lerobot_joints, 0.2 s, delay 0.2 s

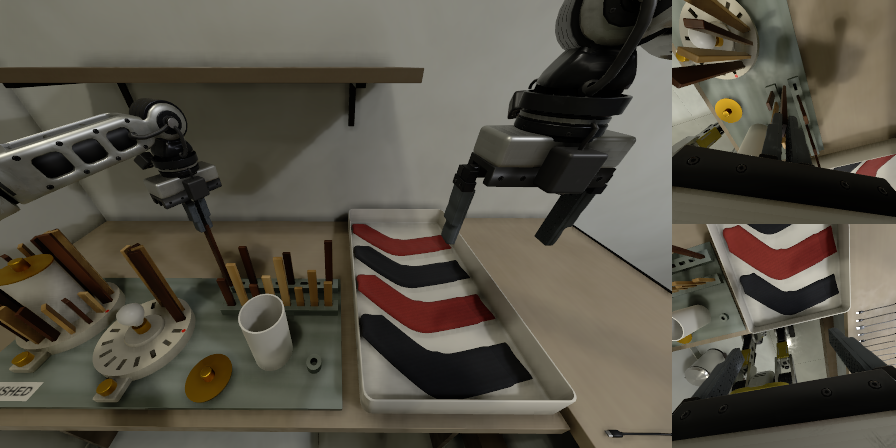R joints 130 51 -102 115 -60 98 -117, 353 -197 375, 0 0 -100, 0 -100 0, 110. L joints 92 47 -82 78 -90 100 -90, 519 298 264, 0 0 -100, 86 -51 0, 7. Torso joints 436. Base. Camera 128 2 546, 82 2 -58, 2 -100 0
{"right_j1.pos": 129.7, "right_j2.pos": 51.2, "right_j3.pos": -101.7, "right_j4.pos": 114.5, "right_j5.pos": -59.6, "right_j6.pos": 97.7, "right_j7.pos": -117.1, "right_grip.pos": 100, "left_j1.pos": 92.4, "left_j2.pos": 47.3, "left_j3.pos": -81.7, "left_j4.pos": 78.3, "left_j5.pos": -90.3, "left_j6.pos": 100.2, "left_j7.pos": -89.8, "left_grip.pos": 6, "t1.pos": 435.8, "forward.pos": 0.0, "left.pos": 0.0, "turn_left.pos": 0.0}

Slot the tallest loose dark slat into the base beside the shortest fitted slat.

{"right_j1.pos": 129.7, "right_j2.pos": 51.2, "right_j3.pos": -101.7, "right_j4.pos": 114.6, "right_j5.pos": -59.6, "right_j6.pos": 97.7, "right_j7.pos": -117.1, "right_grip.pos": 100, "left_j1.pos": 93.2, "left_j2.pos": 52.5, "left_j3.pos": -81.5, "left_j4.pos": 69.5, "left_j5.pos": -92.0, "left_j6.pos": 101.3, "left_j7.pos": -122.4, "left_grip.pos": 0, "t1.pos": 435.8, "forward.pos": -0.1, "left.pos": 0.1, "turn_left.pos": 0.0}
